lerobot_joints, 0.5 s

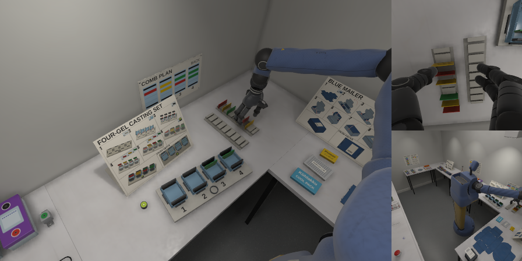R joints 111 62 -127 97 -71 8 35, 721 -559 120, -1 1 -100, 4 100 1, 88, tips 0 -56 177, 15 55 178, -15 55 178. Torso joints 726. Base. Camera 196 169 1001, 51 -38 -77, -55 -83 5
{"j1.pos": 111.4, "j2.pos": 62.2, "j3.pos": -127.1, "j4.pos": 97.3, "j5.pos": -71.2, "j6.pos": 7.7, "j7.pos": 35.2, "grip.pos": 58, "thumb_x.pos": 0.0, "thumb_y.pos": -55.8, "thumb_z.pos": 176.5, "index_x.pos": 15.2, "index_y.pos": 54.8, "index_z.pos": 177.9, "middle_x.pos": -15.2, "middle_y.pos": 55.1, "middle_z.pos": 178.2, "t1.pos": 725.7, "forward.pos": 0.0, "left.pos": 0.0, "turn_left.pos": 0.0}

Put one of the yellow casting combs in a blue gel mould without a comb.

{"j1.pos": 108.0, "j2.pos": 62.3, "j3.pos": -127.5, "j4.pos": 91.1, "j5.pos": -68.8, "j6.pos": 7.3, "j7.pos": 29.1, "grip.pos": 58, "thumb_x.pos": 0.0, "thumb_y.pos": -56.8, "thumb_z.pos": 176.5, "index_x.pos": 15.2, "index_y.pos": 54.9, "index_z.pos": 177.8, "middle_x.pos": -15.2, "middle_y.pos": 54.7, "middle_z.pos": 178.2, "t1.pos": 726.0, "forward.pos": -0.1, "left.pos": -0.1, "turn_left.pos": 0.0}
